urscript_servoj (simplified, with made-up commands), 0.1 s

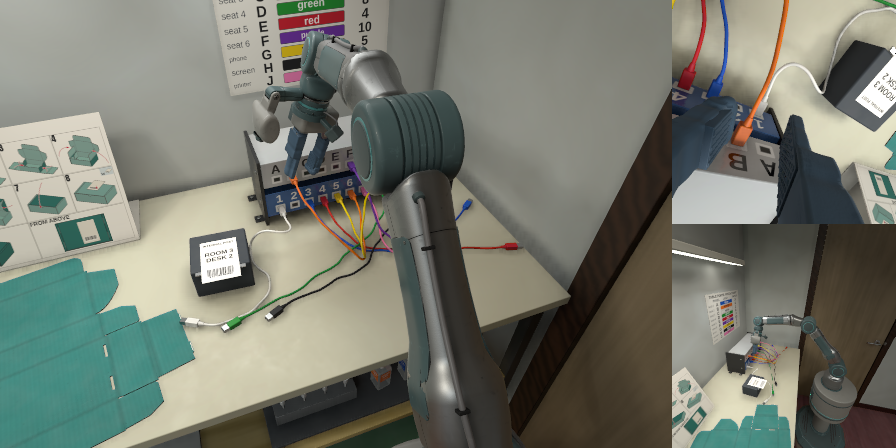R joints -2 37 65 19 78 -22, 685 103 188, 1 32 -95, -34 89 30, 38. Torso joints 35. Base. Camera -94 175 724, 73 -15 -67, -22 -97 -2
servoj([-0.0356, 0.6394, 1.1373, 0.3361, 1.3529, -0.3845])
rq_move(146)
set_torso([0.035])
set_base([0.000, 0.000, 0.0000])

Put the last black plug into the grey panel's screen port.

servoj([-0.0529, 0.5974, 1.1803, 0.3167, 1.3948, -0.5218])
